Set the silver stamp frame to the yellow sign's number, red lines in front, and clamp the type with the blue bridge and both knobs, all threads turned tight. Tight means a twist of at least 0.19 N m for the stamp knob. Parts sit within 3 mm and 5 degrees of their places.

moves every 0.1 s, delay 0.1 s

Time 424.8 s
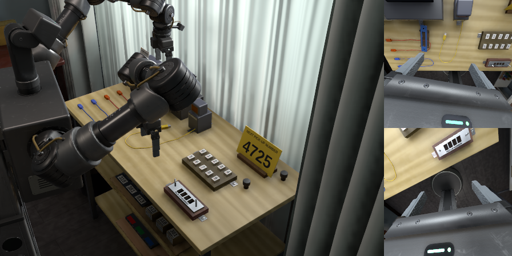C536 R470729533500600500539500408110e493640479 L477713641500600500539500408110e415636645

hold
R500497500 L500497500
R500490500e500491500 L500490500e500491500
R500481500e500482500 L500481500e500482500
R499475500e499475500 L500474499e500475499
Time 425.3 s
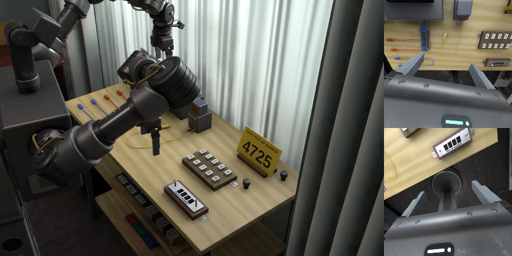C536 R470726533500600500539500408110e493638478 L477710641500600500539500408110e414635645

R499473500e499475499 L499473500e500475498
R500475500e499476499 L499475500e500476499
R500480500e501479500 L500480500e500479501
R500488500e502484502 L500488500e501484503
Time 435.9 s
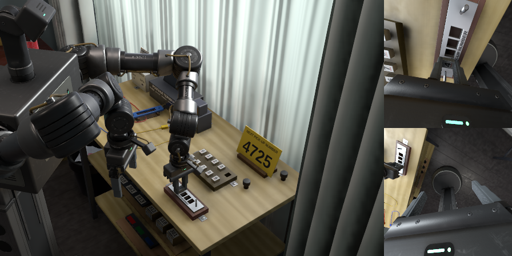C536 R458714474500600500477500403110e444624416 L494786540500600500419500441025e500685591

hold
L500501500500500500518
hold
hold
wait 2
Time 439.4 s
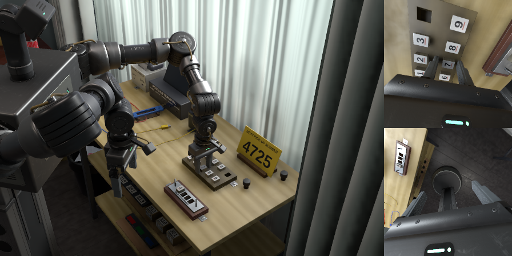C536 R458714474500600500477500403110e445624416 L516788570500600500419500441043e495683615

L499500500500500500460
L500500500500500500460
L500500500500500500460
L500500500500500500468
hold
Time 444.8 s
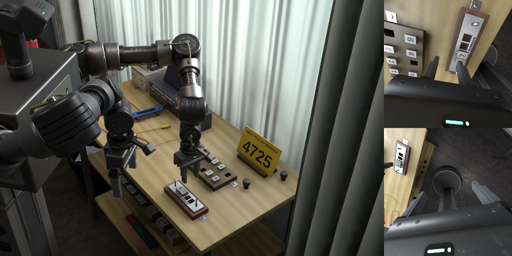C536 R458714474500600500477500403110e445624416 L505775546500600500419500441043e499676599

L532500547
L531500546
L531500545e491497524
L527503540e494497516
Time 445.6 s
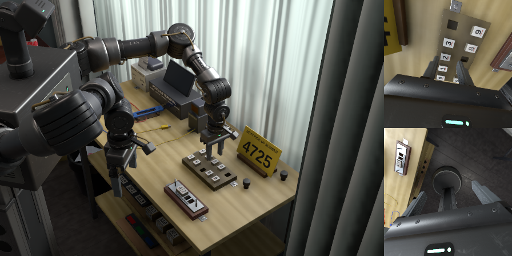C536 R458714474500600500477500403110e446624416 L527779578499600500419499441043e494676617

L500504500
hold
hold
hold
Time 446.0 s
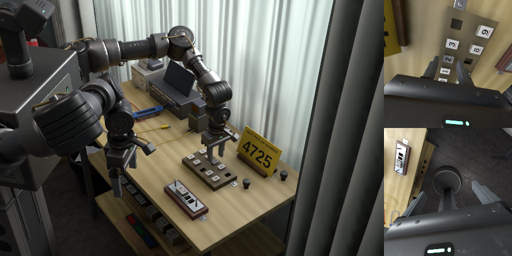C536 R458714474500600500477500403110e445624416 L528781579500600500419500441043e494678617

hold
hold
hold
L500499499
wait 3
L500503500
L499507500
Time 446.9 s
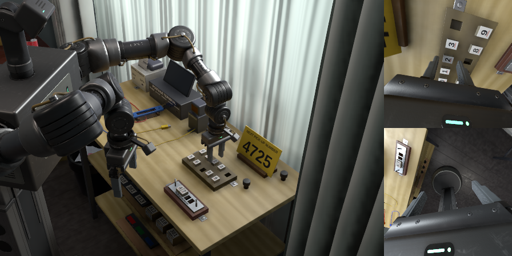C536 R458714474500600500477500403110e445624416 L528781579500600500419500441043e494678617

L499512500
L500514500
L500513500
L500509500
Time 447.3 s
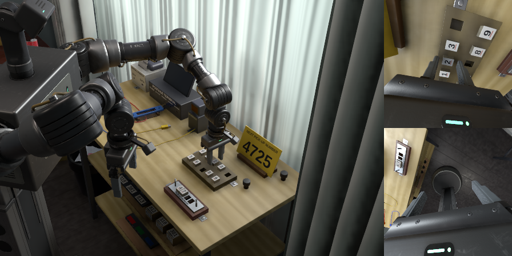C536 R458714474500600500477500403110e445624416 L528785579500600500419500441043e494681616

hold
hold
hold
L500500501500500500460
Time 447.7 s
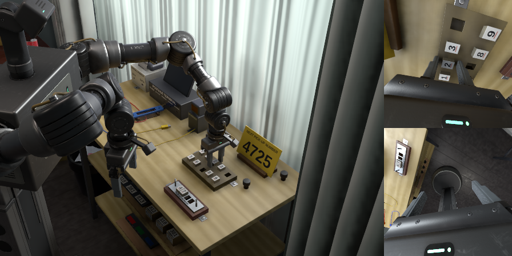C536 R458714474500600500477500403110e445624416 L528787579500600500419500441043e494682616

L500500501500500500460
L500500500500500500460
L499500500500500500473
hold
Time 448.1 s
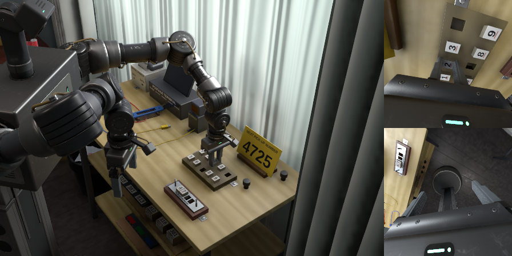C536 R458714474500600500477500403110e445624416 L528787579500600500419500441025e494682616

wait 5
L500494500
L500487500
L500479500
L499474498
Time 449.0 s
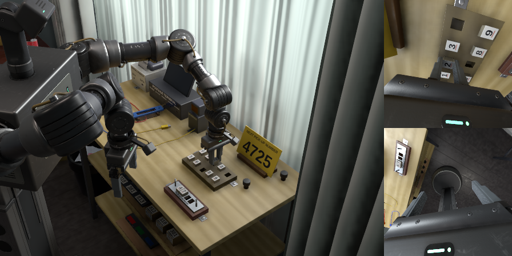C536 R458714474500600500477500403110e445624416 L528784579500600500419500441025e494681617

L495469491
L490468481e501479498
L482477468e505483487
L476489457
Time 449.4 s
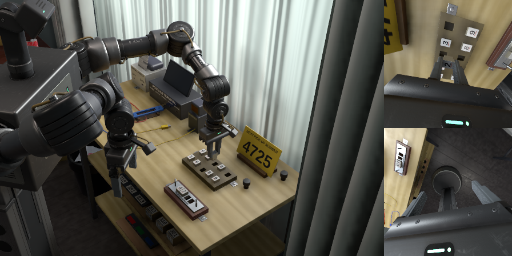C536 R458714474500600500477500403110e445624416 L525773574500600500419500441025e494674618

L473497451
L473501451
L473500451
L473500452e509501461
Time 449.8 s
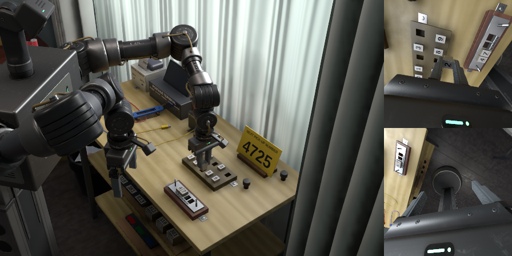C536 R458714474500600500477500403110e446623416 L514771555500600500419500441025e497673608

L473500452
L474501453
L479507461
L485514473
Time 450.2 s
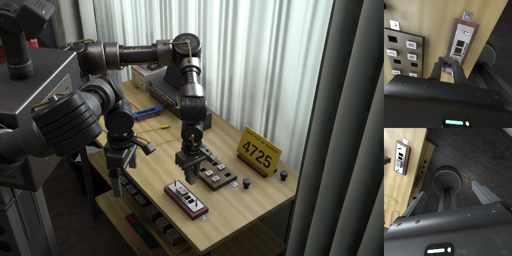C536 R458714474500600500477500403110e445624416 L504772536500600500419500441025e500674592

L492516487
L497513495
L499507499
L500503500
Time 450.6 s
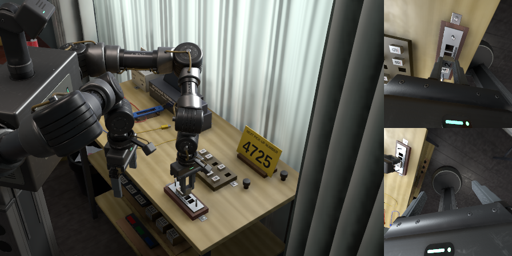C536 R458714474500600500477500403110e445624416 L501777531500600500419500441025e501679585

hold
hold
hold
L500504500
L500508500
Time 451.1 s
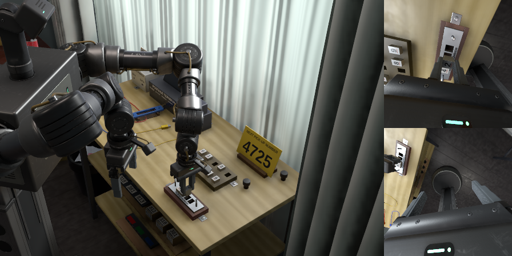C536 R458714474500600500477500403110e445624416 L501778531500600500419500441025e501680585

L500511500
L500510500
L500511500
L500511500
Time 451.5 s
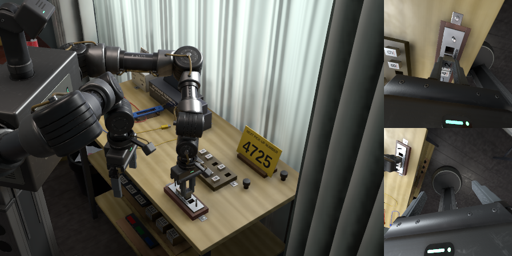C536 R458714474500600500477500403110e445624416 L501781531500600500419500441025e501682584

L500510501
L500509500
hold
hold
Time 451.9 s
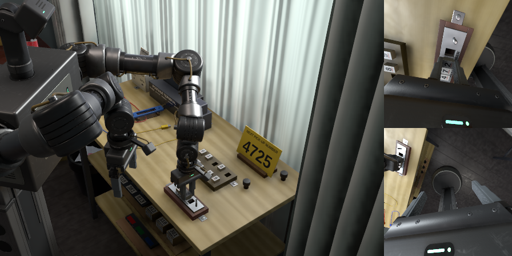C536 R458714474500600500477500403110e445624416 L501785531500600500419500441025e501685584

hold
L500500501500500500518
hold
hold
hold
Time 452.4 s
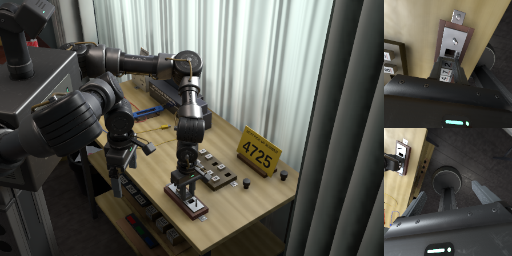C536 R458714474500600500477500403110e445624416 L501786531500600500419500441034e501686584

hold
hold
L500497500
L500491500
L500482502e501483503
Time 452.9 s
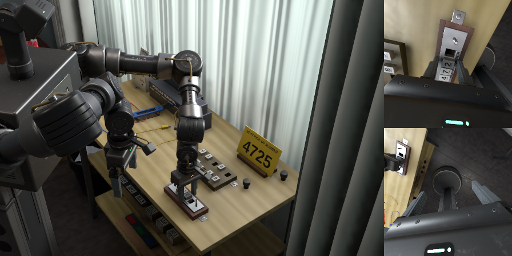C536 R458714474500600500477500403110e445624416 L501785531500600500419500441043e501686584

L500474508
L501474521
L501484539
L502493553
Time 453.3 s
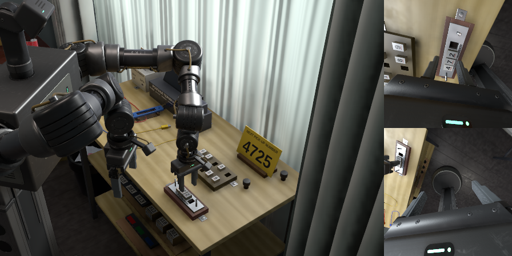C536 R458714474500600500477500403110e445624416 L501776537500600500419500441043e501678588

L503498558
L503500558e486496554
L503500558e482494550
L502500556
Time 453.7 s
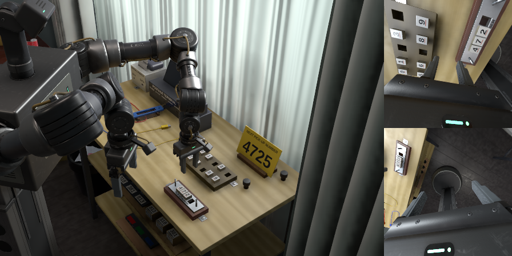C536 R458714474500600500477500403110e445624416 L503775560500600500419500441043e497676609

L503500556
L502504550
L502510541
L501514527
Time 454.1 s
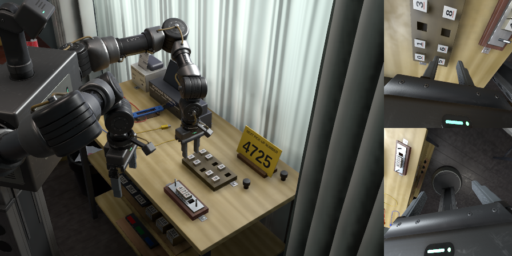C536 R458713474500600500477500403110e445624416 L504776581500600499419500441043e488675629

L501514513
L500510503
hold
hold
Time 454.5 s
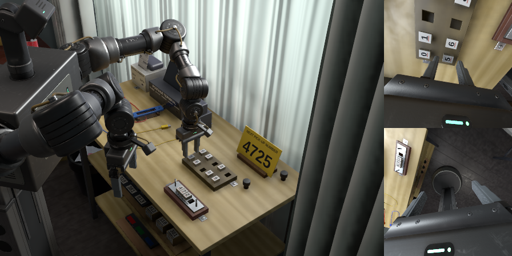C536 R458714474500600500477500403110e445624416 L504781586500600500419500441043e485679634

hold
L500506500
L501513500e503505495
L501516500500499500500
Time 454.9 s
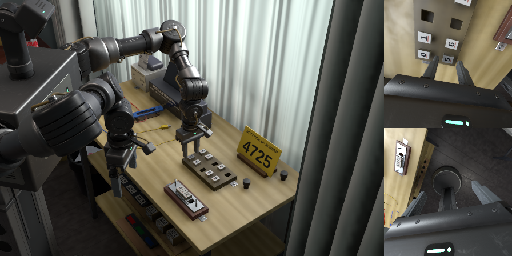C536 R458714474500600500477500403110e445624416 L504783586500600500419500441043e485679633

L500513499
L499508500
hold
hold
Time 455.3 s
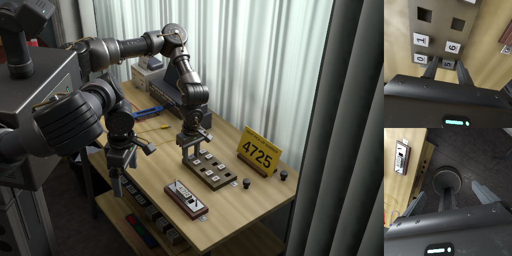C536 R458714474500600500477500403110e445624416 L504787586500600500420500441043e486682632

L500500500500500500460
L500500500500500500460
L500500500500500500460
L500500500500500500463
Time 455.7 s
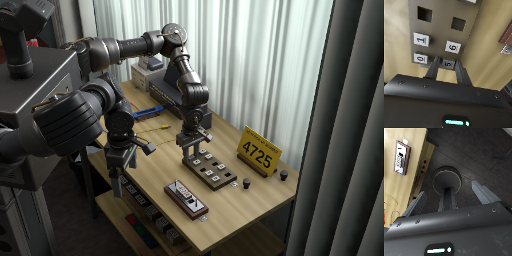C536 R458714474500600500477500403110e445624416 L504787586500600500420500441030e486682632

hold
hold
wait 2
L500494500
L500487500
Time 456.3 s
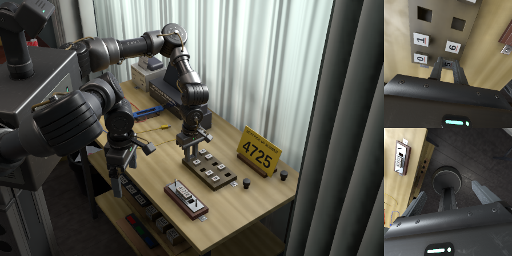C536 R458714474500600500477500403110e445624416 L504787586500600500420500441025e486682632

L500478499
L500472497
L500467487
L500467475
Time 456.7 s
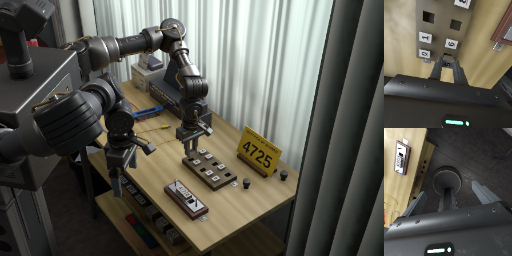C536 R458714474500600500477500403110e445624416 L504778585500600500420500440025e485678633

L500477459e519484467
L500490447
L500498441
L500501441
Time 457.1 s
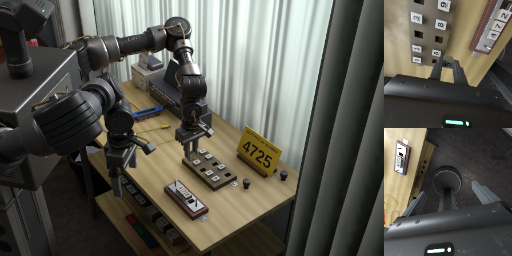C536 R458714474500600500477500403110e446623416 L504770568500600500420500441025e491672622

L500500442
L500500442e515502445
L500500442e512499444
L500501443500501499500e509502446
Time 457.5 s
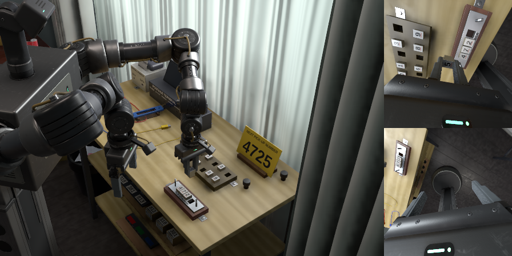C536 R458714474500600500477500403110e446624417 L504771545500600500420500441025e499673601

L500507453e506508456
L500515466e503513465
L500517482
L500514494
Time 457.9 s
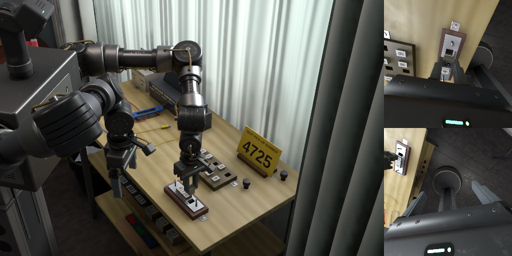C536 R458714474500600500477500403110e445624416 L504774527500600501419501441025e501676582

hold
L500502500
L500500500
hold
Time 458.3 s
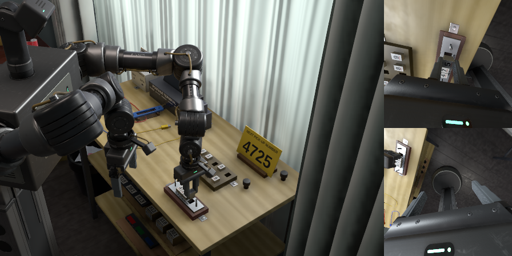C536 R458714474500600500477500403110e446624416 L504777527501600500419501441025e501679580

hold
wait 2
L499500501
hold
hold
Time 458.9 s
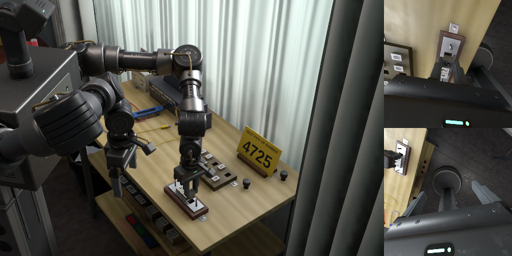C536 R458714474500600500477500403110e445624416 L504777527501600500419501441025e501679580

hold
L500504500
L500509500500500501500
L500511500
L501510500
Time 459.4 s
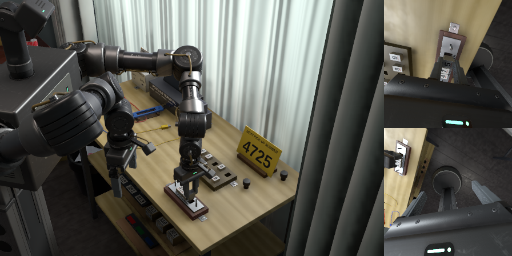C536 R458714474500600500477500403110e445624416 L504779527500600500419500441025e501680580

L500510500
L499511500
L500511500
L500510500
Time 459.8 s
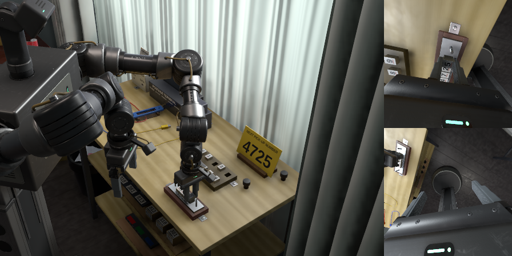C536 R458714474500600500477500403110e445624416 L504783527500600500419500441025e501683579

hold
L500502500
hold
hold
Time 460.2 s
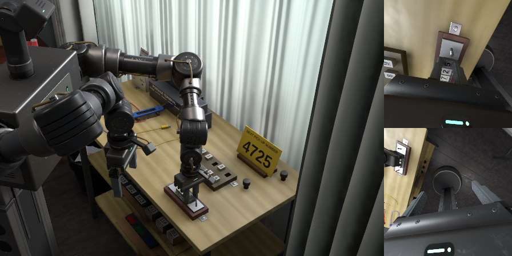C536 R458714474500600500477500403110e445623416 L504786527500600500419500441025e501685579

L500500500500500500529
hold
hold
hold
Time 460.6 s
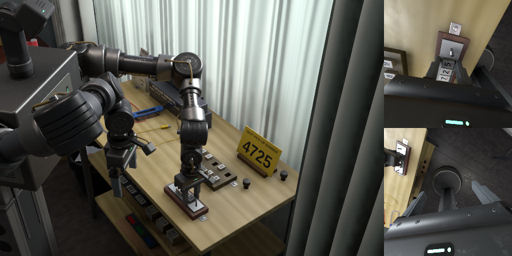C536 R458714474500600500477500403110e446624416 L504786527500600500419500441044e501685579

hold
hold
L500499500
L500493500
L499486501500499500500
